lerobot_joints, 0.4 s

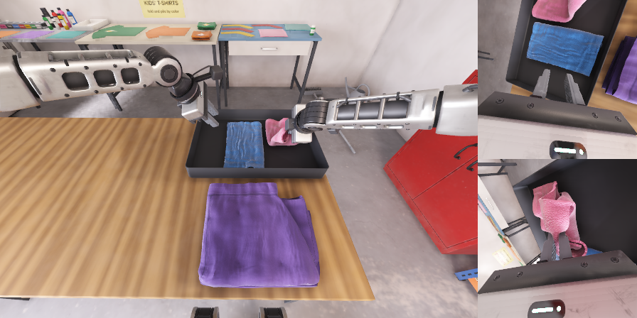R joints 91 35 -117 86 46 -45 -10, 623 -189 112, 67 0 -74, -74 0 -67, 8. L joints 95 33 -102 86 90 -49 -36, 577 76 195, 37 -38 -85, -93 -7 -37, 30. Torso joints 445. Base. Head 0 48. Camera 119 0 516, 67 0 -74, 0 -100 0
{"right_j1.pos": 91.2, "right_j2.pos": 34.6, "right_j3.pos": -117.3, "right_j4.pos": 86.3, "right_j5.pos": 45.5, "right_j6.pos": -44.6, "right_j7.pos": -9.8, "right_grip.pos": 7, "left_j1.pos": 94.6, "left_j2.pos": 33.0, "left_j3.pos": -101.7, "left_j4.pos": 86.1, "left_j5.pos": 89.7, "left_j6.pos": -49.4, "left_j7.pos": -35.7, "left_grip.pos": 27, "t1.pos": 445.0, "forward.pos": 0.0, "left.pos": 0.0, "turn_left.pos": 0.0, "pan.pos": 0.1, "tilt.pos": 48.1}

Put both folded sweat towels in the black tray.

{"right_j1.pos": 90.3, "right_j2.pos": 35.2, "right_j3.pos": -118.0, "right_j4.pos": 87.5, "right_j5.pos": 48.6, "right_j6.pos": -45.2, "right_j7.pos": -11.5, "right_grip.pos": 5, "left_j1.pos": 94.6, "left_j2.pos": 33.1, "left_j3.pos": -101.7, "left_j4.pos": 86.1, "left_j5.pos": 89.7, "left_j6.pos": -49.4, "left_j7.pos": -35.7, "left_grip.pos": 27, "t1.pos": 445.0, "forward.pos": 0.0, "left.pos": 0.0, "turn_left.pos": 0.0, "pan.pos": 0.1, "tilt.pos": 48.1}
